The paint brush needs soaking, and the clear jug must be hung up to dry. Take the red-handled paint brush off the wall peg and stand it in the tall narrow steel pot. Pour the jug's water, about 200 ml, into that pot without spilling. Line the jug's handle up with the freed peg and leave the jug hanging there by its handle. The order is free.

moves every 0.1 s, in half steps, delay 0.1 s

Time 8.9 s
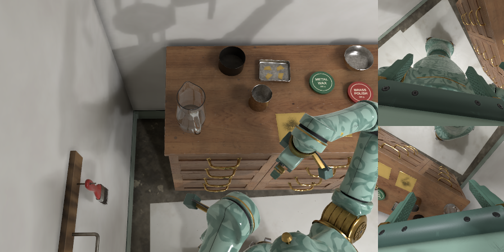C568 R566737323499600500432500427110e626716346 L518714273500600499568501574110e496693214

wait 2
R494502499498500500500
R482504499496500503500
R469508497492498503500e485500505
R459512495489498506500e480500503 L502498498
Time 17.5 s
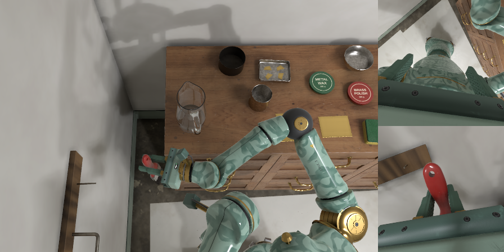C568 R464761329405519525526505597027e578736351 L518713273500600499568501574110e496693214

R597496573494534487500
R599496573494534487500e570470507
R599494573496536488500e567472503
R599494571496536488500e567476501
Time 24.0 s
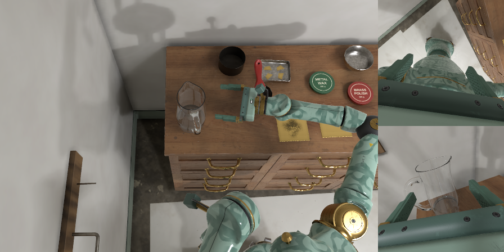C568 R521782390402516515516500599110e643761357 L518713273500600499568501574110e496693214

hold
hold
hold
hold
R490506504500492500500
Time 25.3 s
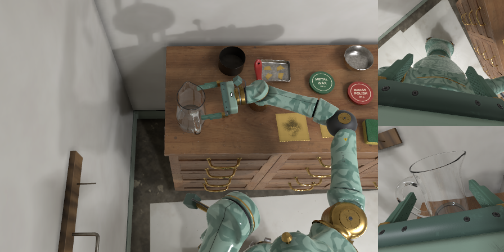C568 R504788392402515488487500599110e622766363 L518713273500600499568501574110e496693214

R452506494500494500500
R459504495500494500500
R465502496500496500500
R479502497
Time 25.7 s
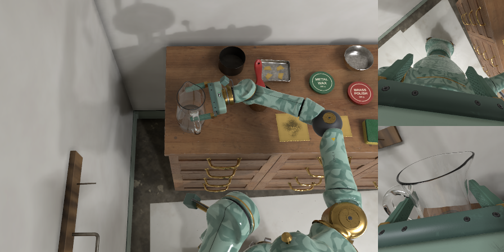C568 R494790390403515483482501598110e611767364 L518713273500600499568501574110e496693214

hold
hold
hold
hold
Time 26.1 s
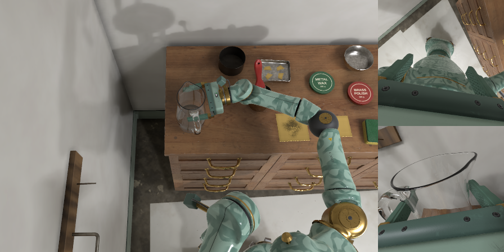C568 R493790390403515482482501598110e608768364 L518713273500600499568501574110e496693214

R502498500500498502460
R502498500500498502460
R500500502502500500460
R500500502500502500490
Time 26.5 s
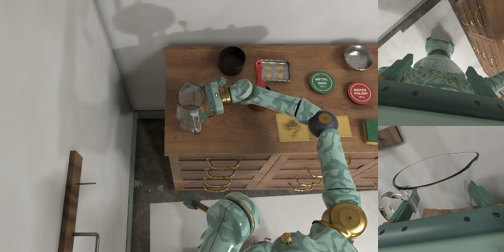C568 R493790390403514482481500598102e607768364 L518713273500600499568501574110e496693214

R500500502500502500490
R500500502500500500490
hold
hold
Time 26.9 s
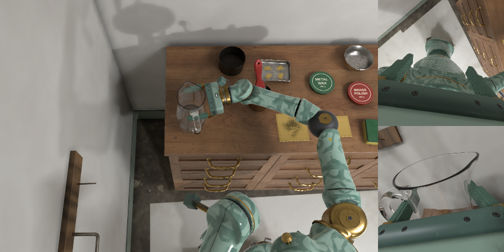C568 R493790390403514482482500598102e607768364 L518713273500600499568501574110e496693214

hold
hold
R502480502
R507460503500504498500
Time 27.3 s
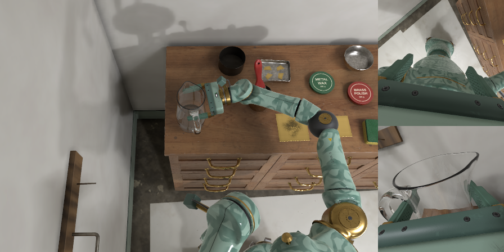C568 R493790390403514482482500598102e607768364 L518713273500600499568501574110e496693214

R530436507494512501500
R558424509490520502500e576456496
R580432515486526500500e590458491
R586446516484530501500e596464482
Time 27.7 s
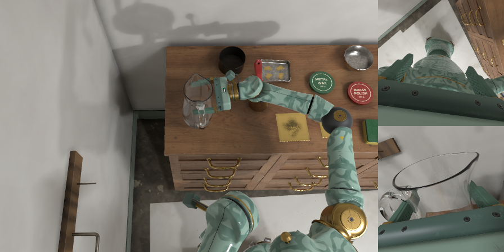C568 R501778393401515492493505600102e617762364 L518713273500600499568501574110e496693214

R582464509482530501500
R575472498480530503500
R564488485477528506500
R559500476477528506500
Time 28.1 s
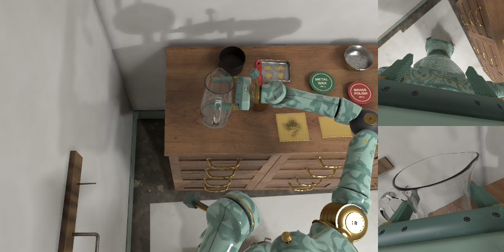C568 R518772395402514514516519597102e636756359 L518714273500600499568501574110e496693214

R554510469475526506500
R549514464475524506500
R547520464473522508500
R547520468471522509500
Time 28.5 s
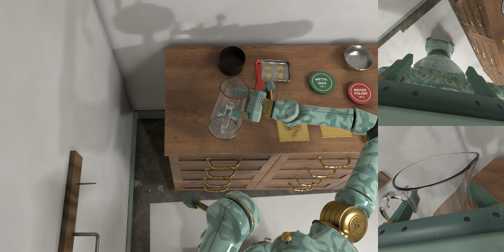C568 R529776389406514530533536587102e649757354 L518713273500600499568501574110e496693214

R551522476469518509500
R548518486467512511500
R546516497466508516500
R543514505466504518500
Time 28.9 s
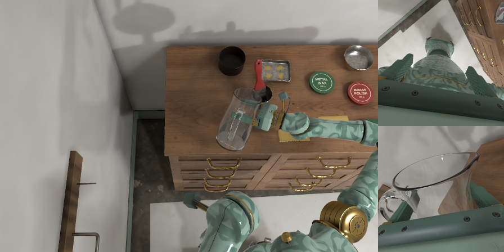C568 R540782385409516538540557572102e659764347 L518713273500600499568501574110e496693214

R542512507468500515500
R538510510470500515500
R530506507476502512500
R519502503483502509500
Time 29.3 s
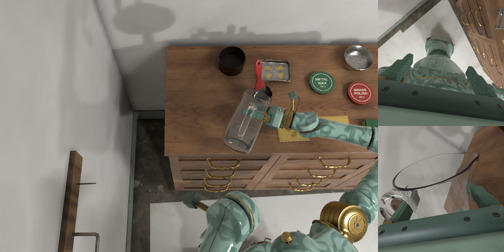C568 R548786387408515536534575557102e666768341 L518714273500600499568501574110e496693214

R510500500489500506500
hold
hold
hold
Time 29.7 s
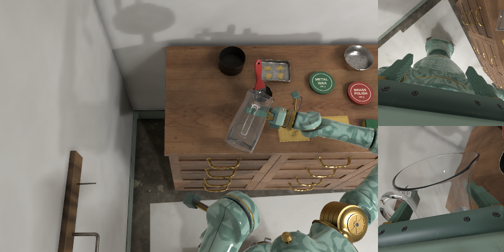C568 R550787388407514535532579553102e667769340 L518714273500600499568501574110e496693214

hold
hold
hold
R499492496
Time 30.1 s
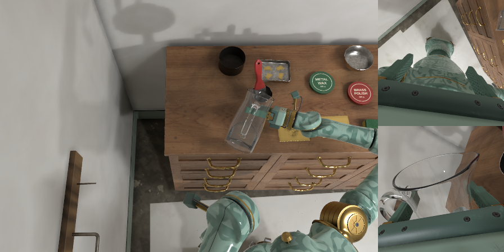C568 R550787388407514535532578553102e667769340 L518714273500600499568501574110e496693214

hold
hold
hold
R502498502489500506500
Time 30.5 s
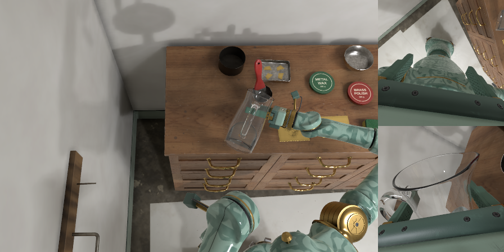C568 R550786388407514535532578553102e667769340 L518714273500600499568501574110e496693214

R505500505481500509500
R508502509474500514500
R508506511468500517500
R510506513466500518500
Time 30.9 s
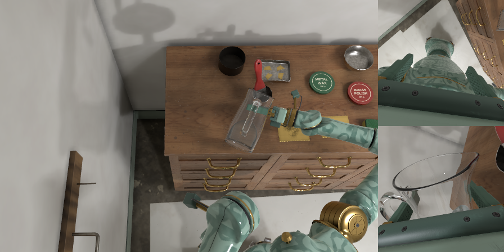C568 R551788389406512533526587542102e667770340 L518714273500600499568501574110e496693214

R510504513466500516500
R508498513468500513500
R506494511472500513500
R505492507478500512500
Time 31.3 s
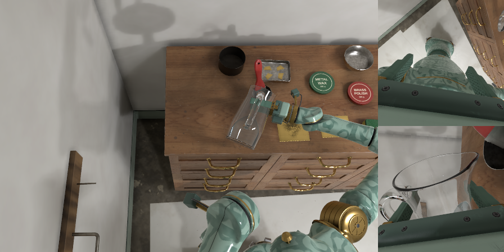C568 R553789393405510530517596521102e667770340 L518714273500600499568501574110e496693214

R505490505481502509500
R503492504485502507500
R502494502491500506500
R502492500493500505500
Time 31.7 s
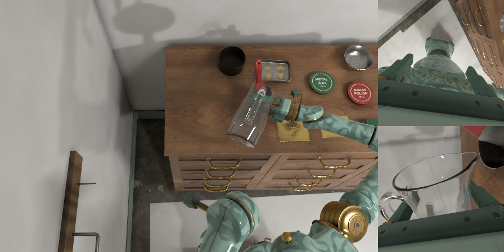C568 R553789394405509530513599511102e666769340 L518714273500600499568501574110e496693214

R502492500493500505500
R502492498492500503500
R502492498492500503500
R502492498493500505500
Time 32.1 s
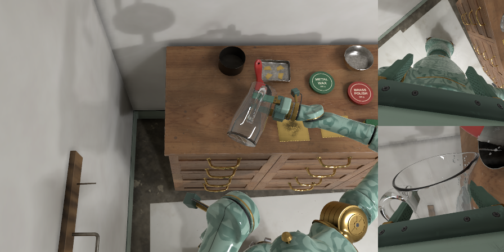C568 R553788395405509530512599509102e666769341 L518714273500600499568501574110e496693214

R502492500491500506500
hold
R500492500492500503500
R502492500493500505500
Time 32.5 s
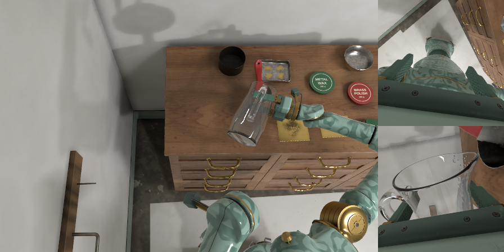C568 R554788395405508529510599506102e666769341 L518714273500600499568501574110e496693214

R502492500493500505500
R502492500493500505500
R502492500492500503500
R502492500492500503500
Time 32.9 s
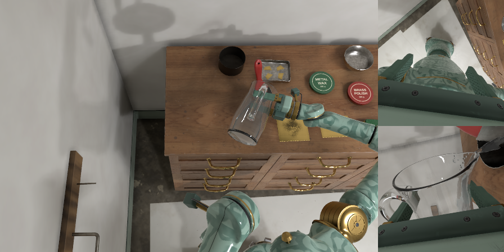C568 R554788395405507529508600503102e666769341 L518714273500600499568501574110e496693214

R502492500493500505500
R502492500491500506500
R502492500
R502492498492500503500
